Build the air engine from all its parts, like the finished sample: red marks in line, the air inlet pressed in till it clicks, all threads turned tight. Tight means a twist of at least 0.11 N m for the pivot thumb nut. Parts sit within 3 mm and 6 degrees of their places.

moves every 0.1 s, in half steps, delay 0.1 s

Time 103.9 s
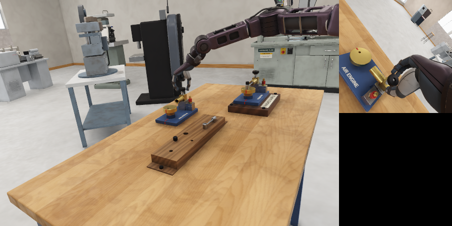C521 R505565498500600500403500523031t512517605i520561605m506561605r491535553l482533549e592507482

R500496500502420500500r500500501e471548479
R500498498500426502500r500499501
R504502496500444502500
R502498494500470502500
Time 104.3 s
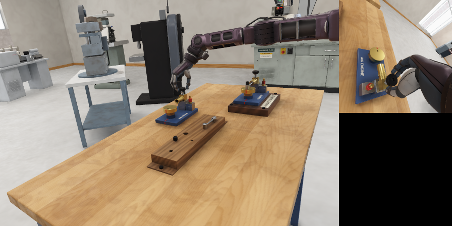C521 R505565498500600500404500471031t512517605i520561605m506561605r492534555l482533550e586515478

hold
hold
hold
R502498498502506500500t500506500i499495500m500495500
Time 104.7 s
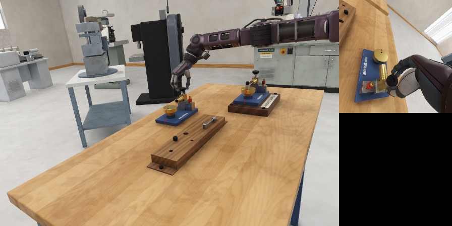C521 R505565498499600500407499463031t512517605i520561605m506561605r492534555l482533550e582516475

R502498498502516500500
R504498498500542500500i500495500m500495500
R504498498500568500500t501500500i500495500m500494500
R504498496500582500500t501502500i500499500m500499500
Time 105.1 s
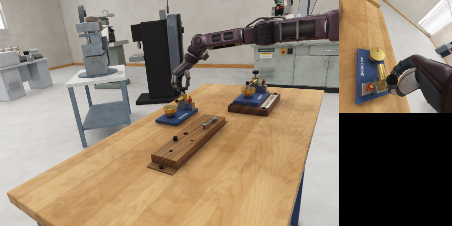C521 R505565498500600501402500482023t512521605i520557606m506556606r492534555l482533550e587515478

R502498496498586502500t502510498i499496499m499496498l501500499e524468515
R502500496498590500500t502518495i499493498m499492496r500500498l501500498
R502498496500596500500t503522493i498490497m499489495
R500498498500600502500r500500498l501500498
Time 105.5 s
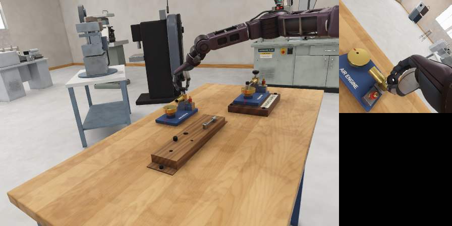C521 R505565498501600500409501542021t512523604i520556606m505556606r492534554l482533549e593509482

R500498498500610502500t504521493i498489497m500487495r500500498l500500498
R500498500500614502500r500500498
R502498500500620500500t507521493r500500498l500500498e412500430
R504500500500612500500e404494414
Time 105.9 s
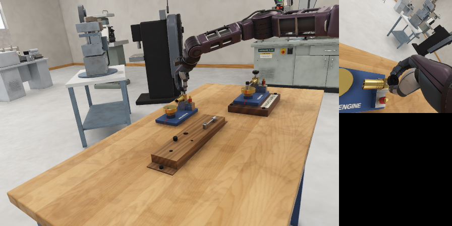C521 R505566498499600500463500593019t506523604i520554605m506556605r492534552l482533547e583508476

R502498498500486500500t512521493r500500498l500501498e514504512
hold
Rt513521493r500500498l500501498
hold
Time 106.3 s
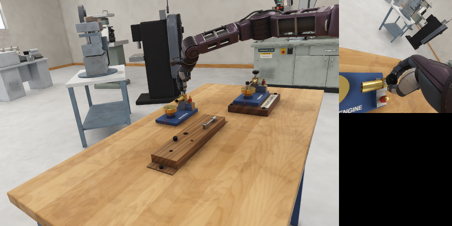C521 R506566498500600499468501595020t512522604i520556606m505554605r492534549l482534545e580509474

Rt506522492i498489496m499492496r500501499
Rt506524492i498488496m499491496r500501499l500501499
R496498496500502502500i498487496m500490496
R496498496500506502500t507525491m500490496r500501499
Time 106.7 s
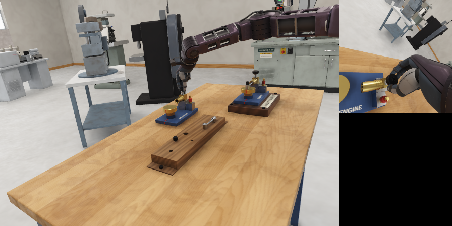C521 R506566498500600500468500595019t511523604i519556605m505554605r492534548l482535543e581509474

R498498496500516500500t508525491
R498498496500526500500
R498498494500532500500
R498498494498532502500
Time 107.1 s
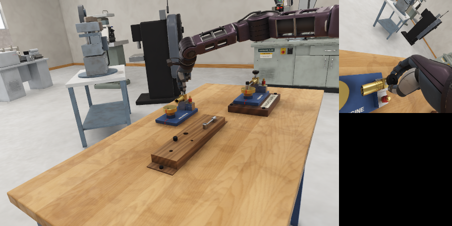C521 R505566498500600500481500598019t509523604i520555605m505554605r492535547l482535543e578509471

R498498496498534502500
R502498498500494500500t513524491m500489495r499501500
hold
hold
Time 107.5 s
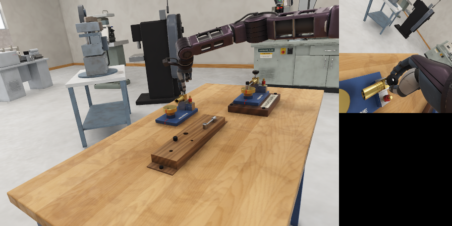C521 R505566498500600500489500599018t508524604i520555605m505554605r492536547l482535543e575510468

R500498498500500500500
hold
Rt510518494i498490497m500492497
R500496496t504506499i499496499m500497499
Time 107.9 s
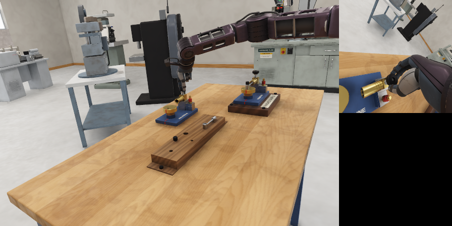C521 R506566498500600500487500599019t509523604i520556606m505554605r491536547l482535543e576510470

Rt500499500i500501500m500501500
R500496496t500497500i500503500m500503500
R500492496t501495500i500505500m500505500
R502478496t503490500i500510500m500510500r500500501l501498502
R504464490500498500500t503492500i500507499m500511499r500498505l500499502
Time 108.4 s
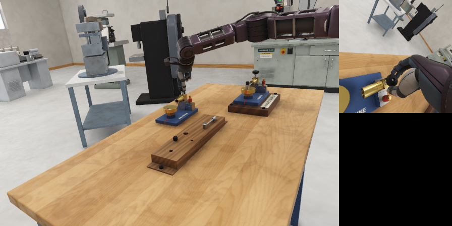C521 R505565498500600500488500599028t509519604i520560606m505559605r491536547l482535543e576509470

R513468466500486500500t503496500m500505499r500499504l500498505e520446513
R522482435500472500500i500500499m500501500l500499503e533434521
R532500413500464500500i500499500r500499503
R533514401500460500500m500499501l501500501
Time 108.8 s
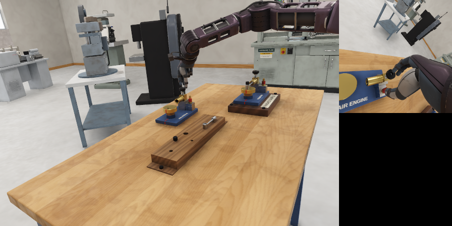C521 R508560489500600500475500597040t512513604i520565605m505566605r491535552l482533547e580501472

R533520397500456500500r500499503
R533524397500456498500l500500501
R531522397500456498500l500500501e514498510
R531522399498458500500l500500501e506498504
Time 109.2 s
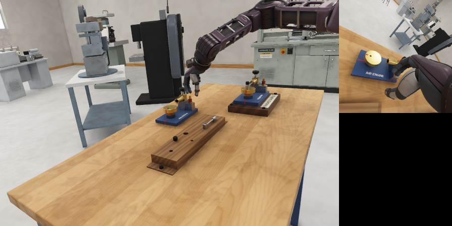C521 R515564469500600501448499585039t512513604i520565605m505565606r491533555l482533548e586499477

R531522397498458500500l500500501
R531522399498458500500l500500501
R528528409500460500500
R524534421500466500500l501500501
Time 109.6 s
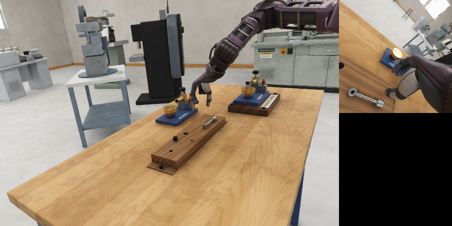C521 R521569449500600500425499566039t512513604i520565605m505565606r491533555l482533549e586500477

R517536450500478500500
R509534476e490512494
R504522492
hold
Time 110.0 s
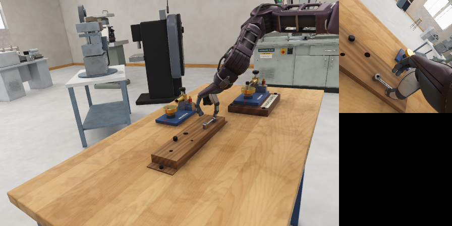C521 R524576441500600501417499556039t512513604i520565605m505565606r491533555l482533550e583503476

hold
hold
R502502498500498498500t500512500i500489500m500488499
R502504500
R502510500t500511500i500490500m500492500
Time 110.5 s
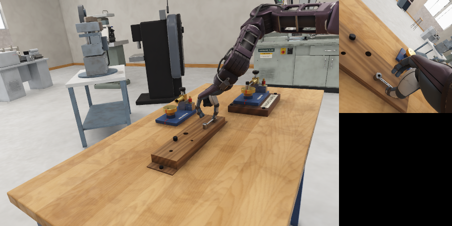C521 R524577441500600500417500555028t512519604i520559605m505559605r491533555l482533550e583503475

R504512500498500500500t501503500i500499500m500498500l500500499
R504516498t500502500i500498500m500498500l500500501
R502516498l500500499
R502516498t500503499i499497499m500497499r500501498l500500498
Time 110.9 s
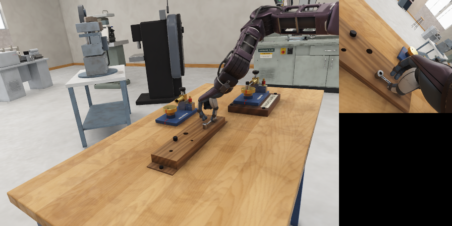C521 R525580441501600499416501555016t513525604i520554605m505553605r491533555l482533550e583505476

R502514498t500502500i500499500m500499500r500501500l501500500
R502512498t500503499i500499500m500499500r500500499l500500499
R500508498t500501500i500501500r500500501l500500501
Rt500503500i500499500m500498500r500500499l500500499
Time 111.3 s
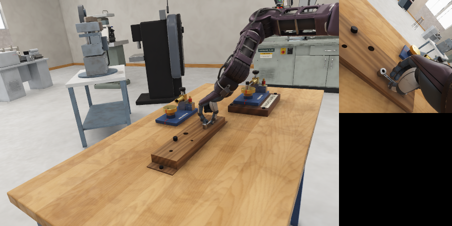C521 R525583441501600500416501555011t513528604i520552605m505552605r491534554l482533549e582507475

Rt500498501i500500501m500501501r500500501l500500501
hold
Rm500501500
hold
Rt500505500i500493500m500494500
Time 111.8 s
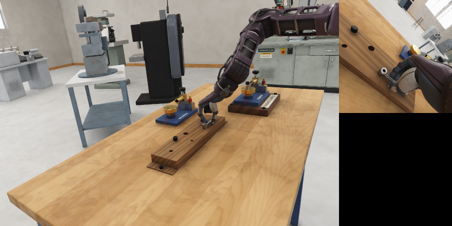C521 R525583441501600500416501555012t513527605i520552606m505552605r491534555l482533550e582507475

Rm500495500
Rt500505500i500492499m500495500
Rt500505500i500494499m500494500
Rt500500499i500498499
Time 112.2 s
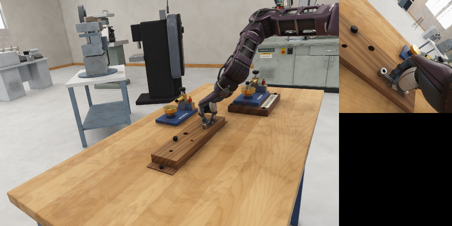C521 R525583441501600500416501555003t513530605i520546606m505547606r491534555l482533550e582507475

Rt500506498i499496499m500499499
R500488500t501512496i498495498m500498497r500500498l501500498
R496470502
R480460519500498500500i498495498m499495497r500500497
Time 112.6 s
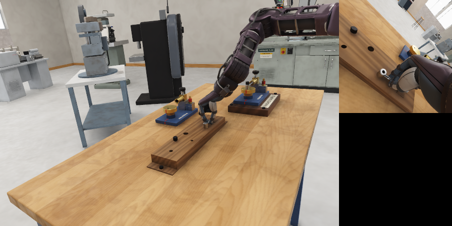C521 R525581441501600499416501555001t512531605i520544606m506546605r491534554l482533549e582507475

R455466545t502510497i499494498l501500498e510476506
R434474566500496500500r500500498
R424478574r500500498l500500498
R422480576500496502500
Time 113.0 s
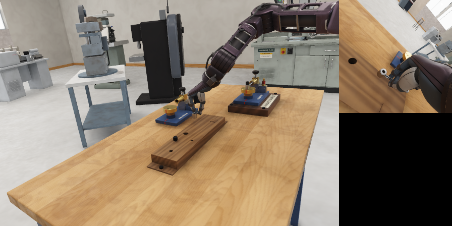C521 R514575451501600499415501553001t512531605i521544606m505546605r492534552l483533547e584503476

R422480578502494502500r500500498l500500498
R424480576e473502479
R426482572502496500500r500501498l500501498e467504471
R439492558
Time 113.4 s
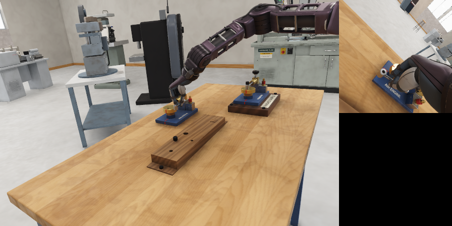C521 R498572467501600499414501551001t512531605i521544606m505546605r492534550l482533544e580503473

R461510539500498502500
R482518518
Rr500501499l500501499
hold
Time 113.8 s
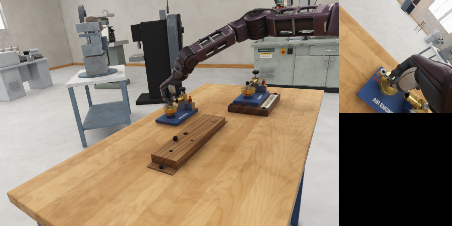C521 R490573474501600499413501550001t512531605i521544606m505546605r492534548l482534543e575506468

hold
hold
R502500498
R504502498500504502500
R504504498498508504500
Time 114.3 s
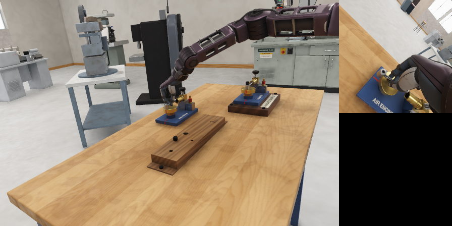C521 R490573474500600499413501550001t512531605i521544606m505546605r492535548l482535543e575507468

R506504500498512504500
R506504500498512504500
R506502502
R506500506500502500500
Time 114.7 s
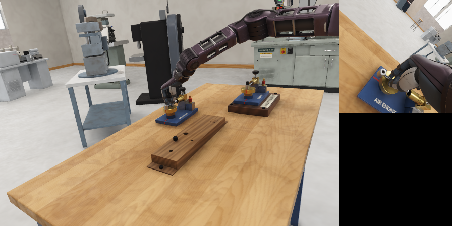C521 R491575474498600498417499556001t512531605i521544606m505546605r492535548l482535543e575507469

R508498506
R508498506
R506498506
R506498508
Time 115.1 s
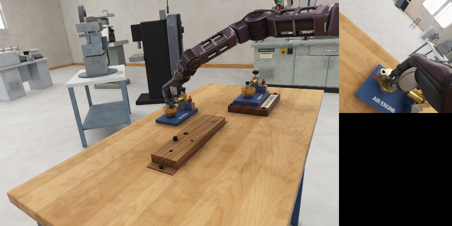C521 R492575476498600498417499556001t512531605i521544606m505546605r492535548l482535543e576507470

R506496508
R506496506502500500500
R506496506t503511496i498493497m500496498r500501499
R508498506502500498500
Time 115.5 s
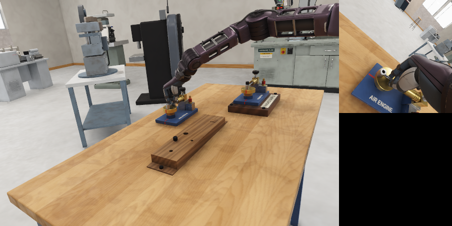C521 R493575478498600498417499556001t512531605i521544606m505546605r492535548l482535543e577507471

R508498506502500498500
R506498506502502498500
R500498504502506500500
R496498502502512500500
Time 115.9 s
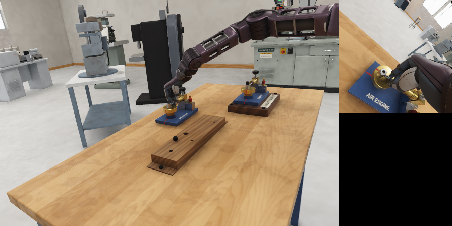C521 R494575480499600499418499557001t513531604i521544606m505546605r492536547l482535542e578507471

R494498502500514500500
R494498504500512500500
R498498500500504500500
R504498496500496500500
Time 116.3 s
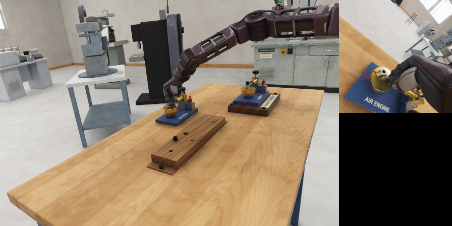C521 R493575481499600500423499563001t513531604i521544606m505546605r492536547l482535542e576508469

hold
R504498498
hold
hold
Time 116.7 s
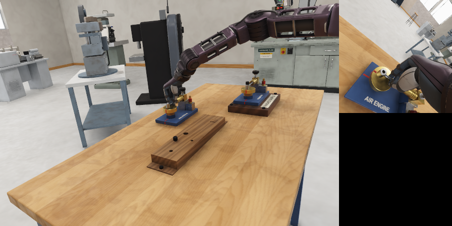C521 R493575481499600500421500562001t513531604i521544606m505546605r492536547l482535542e576508470

R502500496t501505498i499497499m500498499
Rt499500500i500499500m500499500
Rt500498500i500502500m500502500
R502498498t500496500i500504500m500504500
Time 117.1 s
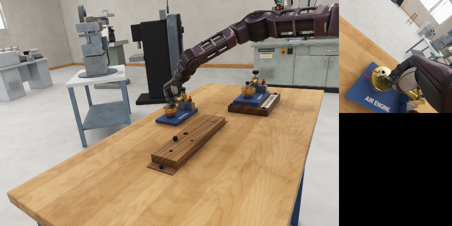C521 R493575480499600500422500562003t512530605i521544606m505546605r492536547l482535542e576508470

Rt501490500i501515501m500511500r500500501l500500501
Rt500481499i500521499m500517500r500497503l500498504
Rt500487500i499518499r500498505l500499503
Rt500494500i498512498r500499503l501498503
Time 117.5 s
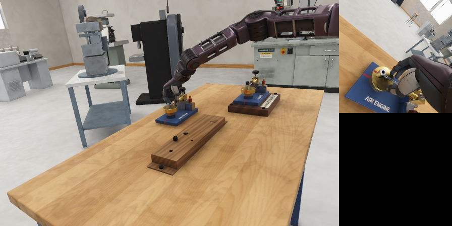C521 R493575480499600500421500562031t513517604i521561606m505560605r492534549l482534545e576508470

Ri499502500r500500502l501499504
Rr500501503
R502488496i500497501
R502470496r500500502e506478502
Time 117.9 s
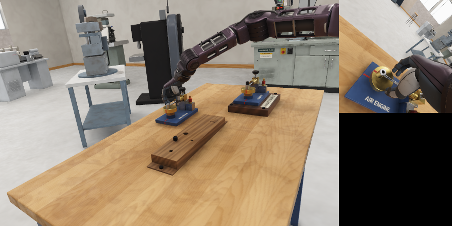C521 R493575480499600500421500562039t513514605i520566605m505565605r492534553l482532549e576508470

R501462476502496500500i500499500l500500501
R503466442502490500500r500500501
R502480412500484500500r500500501
R503494398500482500500
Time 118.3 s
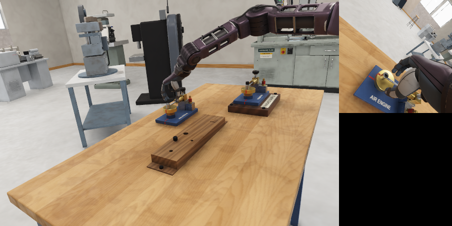C521 R493569473499600500419499558038t513514605i520564605m505565605r492534555l482532550e577504470

R503504390500480500500r500499501e484492484
R501508390500480500500e477490477
R503508390500482500500
R503510388500482498500
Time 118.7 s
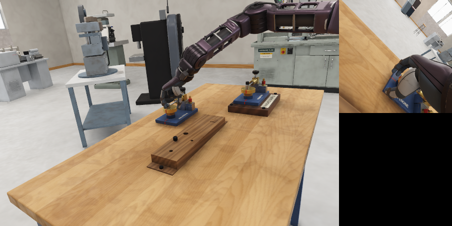C521 R494570452499600500412499547038t513514605i520564605m505565605r492534556l482532550e574501467

R503510390500480498500
R503508390500480500500e469498461
R503508392500482500500
R503508398500482500500
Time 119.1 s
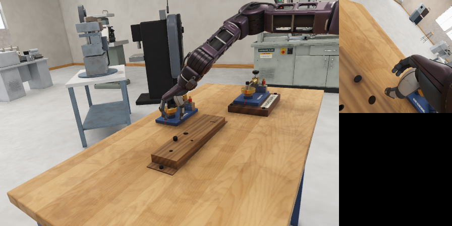C521 R495572429499600501406499535038t513514605i520564605m505565605r492534556l482532550e568501460

R502514418500486500500
R503524450500492500500
R501522478498496500500
R502512492
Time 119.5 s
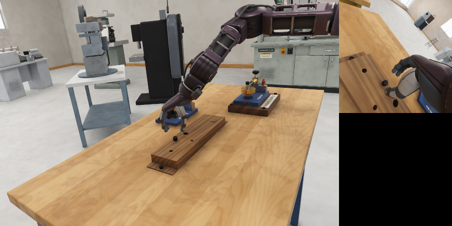C521 R495576415500600501404499527038t513514605i520564605m505565605r492534556l482532550e563503452

hold
hold
R502508498t500505500i500495500m500495500
R502520498
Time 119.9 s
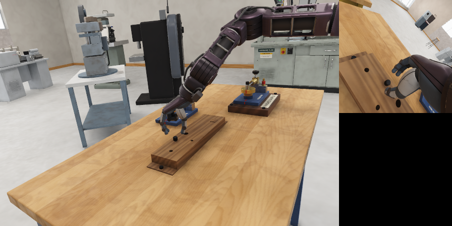C521 R495577415500600500404500526038t513514605i520564605m505565605r492534556l482532550e563505452

R502524498t500505500i500495500m500495500
R502520498t500505500i500495500m500495500e496508494
R502514498t500504500i500495500m500495500
R502510498t500505500i500495500m500495500
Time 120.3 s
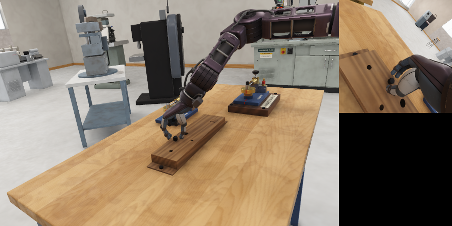C521 R495581415500600500403500526024t513521605i520557605m505558605r492534556l482532550e562507451

R502508498t500505500i500495500m500495500
Rt500505500i500495500m500495500
Rt499505500i500495500m500495500
Rt499505500i500494500m500495500
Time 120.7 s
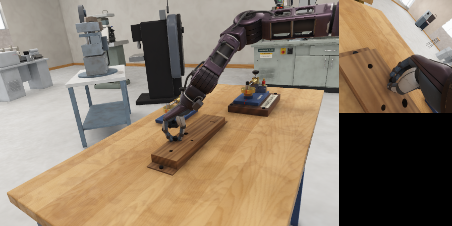C521 R495583415500600500404500526012t513526605i520551605m505551605r492534556l482532550e562508451

Rt500505500i500494500m500495500
Rt500500499m500500499
Rt501508497i499497498m500497498r500500499
Rt501514495i498496497m500495497r500500498l500501498
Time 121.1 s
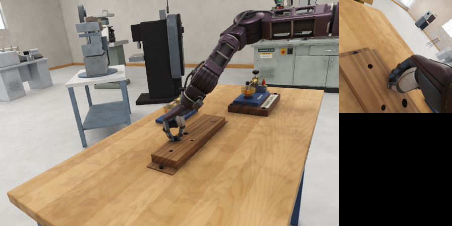C521 R495583415500600500404500526008t512527605i521547606m505549605r492533556l482532550e562508451

Rr500500497l501500498
R502496498t501512497l501500498
R502480498t501511497r500500498l501500498
R502462498r500500498
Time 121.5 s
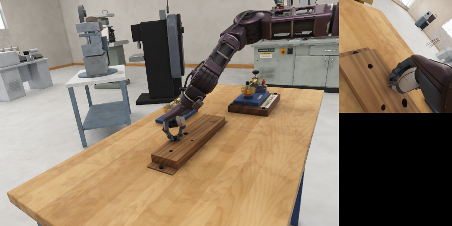C521 R495582415500600500404500526007t513529604i520548605m505549605r492533553l483533548e562508451

R500436500r500500498l500500498
R500418504e510450510
R501410520502498500500r500500498l500500498e518444518
R499416542502496498500e529450529
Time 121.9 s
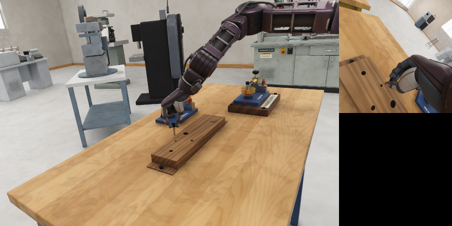C521 R495569416499600500403499526007t513529605i520548605m505549605r492533551l483533546e563501453

R496438568500492498500r499500498l500501498
R492466588500490500500
R493486598500490500500
R493494600500490500500i499494498r500501499l500501499
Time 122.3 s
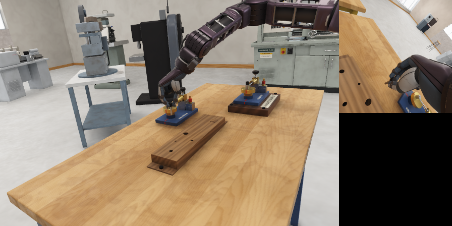C521 R493559431500600500402500521007t513529605i520548605m505549605r491533549l482534544e570495461

R493498600500490500500t501513495m499493497e531510535
R493500600500490502500t501514495i499493498r500501499e525512529
R493498602502490502500t501515495m500492497r500501499l500501500
R493498600502490500500
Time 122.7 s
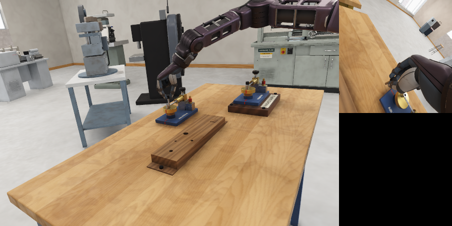C521 R491558452500600500401500514006t513530604i520547605m504549605r492534548l482535543e576497468

R492500594502490500500r500501500
R494502584500490500500m499491496r500501500
R497512556
R499520528502496502500
